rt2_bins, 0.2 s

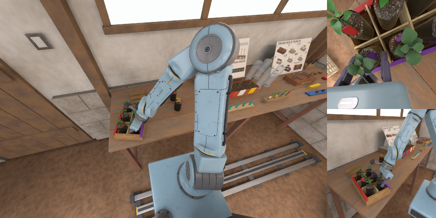R 395 242 91, 25 44 -86, 87 -49 0, 56. Camera 15 167 634, 62 -15 -77, -23 -97 0

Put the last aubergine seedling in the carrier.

0 126 123 142 128 128 128 58
